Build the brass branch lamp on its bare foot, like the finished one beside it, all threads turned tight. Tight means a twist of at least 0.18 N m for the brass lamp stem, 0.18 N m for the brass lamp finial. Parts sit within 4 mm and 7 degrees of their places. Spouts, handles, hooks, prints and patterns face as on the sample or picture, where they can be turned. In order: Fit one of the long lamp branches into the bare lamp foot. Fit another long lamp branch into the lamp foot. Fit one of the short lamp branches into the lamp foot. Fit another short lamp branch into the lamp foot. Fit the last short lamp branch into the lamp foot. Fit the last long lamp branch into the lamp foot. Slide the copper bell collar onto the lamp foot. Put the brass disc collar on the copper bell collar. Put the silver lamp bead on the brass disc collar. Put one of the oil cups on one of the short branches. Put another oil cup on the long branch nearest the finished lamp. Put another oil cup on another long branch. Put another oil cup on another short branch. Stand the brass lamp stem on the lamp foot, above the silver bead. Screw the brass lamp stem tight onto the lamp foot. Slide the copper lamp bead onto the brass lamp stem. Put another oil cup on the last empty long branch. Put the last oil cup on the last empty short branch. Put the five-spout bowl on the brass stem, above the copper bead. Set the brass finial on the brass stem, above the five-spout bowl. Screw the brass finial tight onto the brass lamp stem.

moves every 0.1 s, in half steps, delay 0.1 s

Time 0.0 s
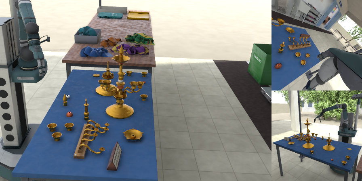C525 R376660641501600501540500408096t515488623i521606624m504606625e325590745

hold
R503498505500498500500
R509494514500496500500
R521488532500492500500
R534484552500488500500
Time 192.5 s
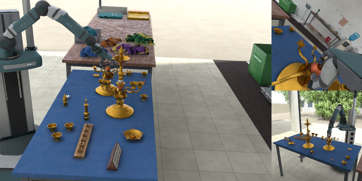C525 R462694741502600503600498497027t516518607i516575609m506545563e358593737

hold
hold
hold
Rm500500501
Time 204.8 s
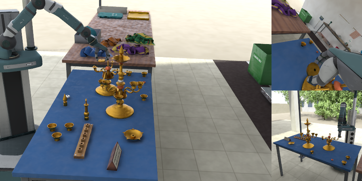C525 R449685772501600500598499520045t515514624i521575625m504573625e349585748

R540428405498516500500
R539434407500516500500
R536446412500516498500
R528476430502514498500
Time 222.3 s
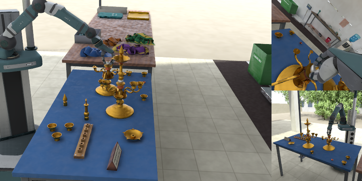C525 R462681742501600501600499499026t515526624i521566625m504566625e354588737

Rt500495500i500505500m500505500
Rt500490500i500510500m500511500
Rt500493500i500508500m500508500
Rt500496500
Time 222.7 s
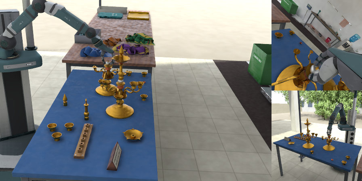C525 R461681742501600501600499499037t515520624i521572625m504572625e354588737

Ri500501500
hold
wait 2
R500490500
R500476500
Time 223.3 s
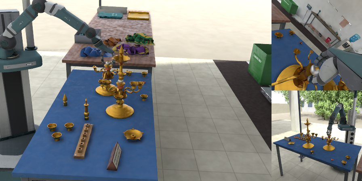C525 R461681742501600501600499499046t515516624i521577625m504577625e354588737

R498456498
R492442493
R464448475500506500500
R432466454502510500500
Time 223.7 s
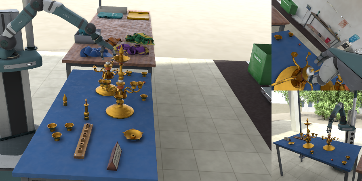C525 R461672741501600501600499499046t515516624i521577625m504577625e350585737

R411476440502514500500
R406482435502516502500
R403488433500516502500
R401494432500516502500
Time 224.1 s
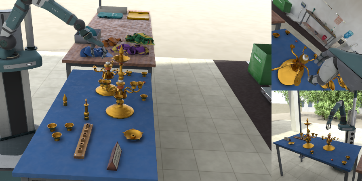C525 R443666730502600503599499489046t515516624i521577625m504577625e335574734

R400500430500518502500
R402506429500518502500
R405512431498516502500
R410516436498516502500
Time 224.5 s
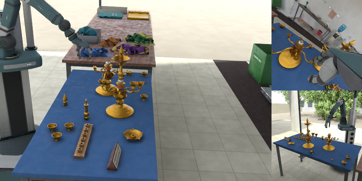C525 R422666715502600503597499476046t515516624i521577625m504577625e318568732

R424516443498514502500
R439516454497510503500
R458514466497506503500
R475510479
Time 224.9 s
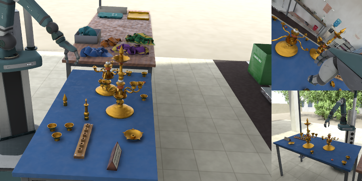C525 R405669704501600501594499466046t515516624i521577625m504577625e308566732

R487504488498502500500
hold
hold
hold
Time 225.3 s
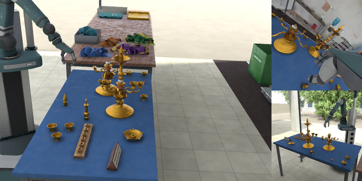C525 R402670702501600500593499464046t515516624i521577625m504577625e307565733

hold
B501500504
B503500511
B505500520
B507500529
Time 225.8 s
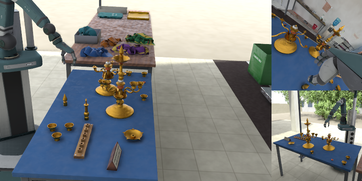C525 R402670703501600500594499466046t515516624i521577625m504577625e307565732

B509500536
B510500543
B512501550
R500500502 B514501556
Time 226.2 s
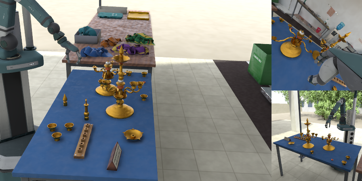C525 R409670712501600500597499476046t515516624i521577625m504577625e311565732

B515501561
B516501566
R500500502500500500500 B517501571
R500500502 B518501574
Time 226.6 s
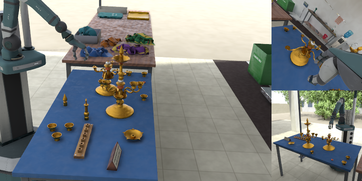C525 R418670730501600501600499495046t515516624i521577625m504577625e318565731

B519501577
B520502580
B520502582
B520502581
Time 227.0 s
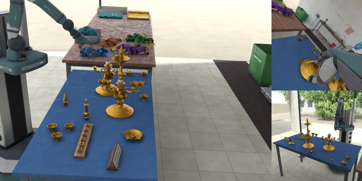C525 R424670755501600501598499518046t515516624i521577625m504577625e327565732

B520502580
B520502579
B519502577
B518502574
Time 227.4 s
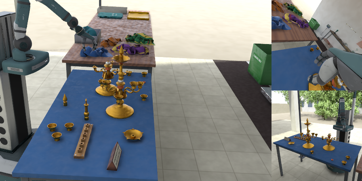C525 R424671782500600501591499542046t515516624i521577625m504577625e335565736

B517502571
B516501567
B515501562
B514501557
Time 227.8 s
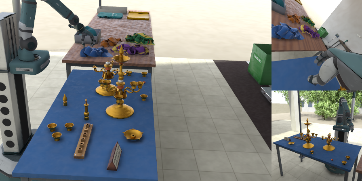C525 R418671805500600501579499561046t515516624i521577625m504577625e342565740

B513501551
R500500500 B511501544
B509501537
B507501529
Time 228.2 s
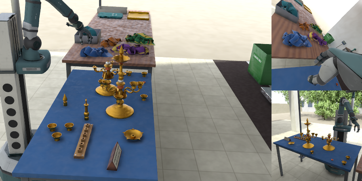C525 R411671821500600501568499573046t515516624i521577625m504577625e346565745

R500500498 B505501522
B503501514
B501501507
R502500500
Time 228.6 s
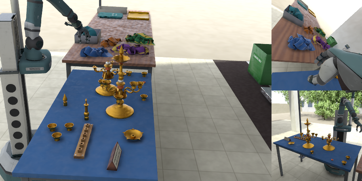C525 R407671827500600501563499578046t515516624i521577625m504577625e348565747

hold
hold
R510500498500504502500 B500500500
R520502496499510504500
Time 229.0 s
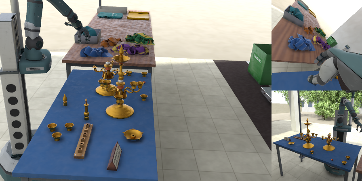C525 R407671827500600501563499578046t515516624i521577625m504577625e348565747

R538506494500518510500
R557510491501528514500t500506500i500494500m500494500
R577516487500540520500t501502500i500499500m500499500
R592520482502552526500t501507500i500496500m500498500
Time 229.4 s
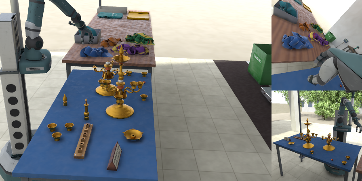C525 R414672826493600502573504568044t515517624i521576625m504576625e352566750

R608528478505562530500i500495500m500495500
R619536474505572534500t500504500i500495500m500495500
R623542471506578536500t500504500i500495500m500495500
R623546471505580534500t499504500i500495500m500495500
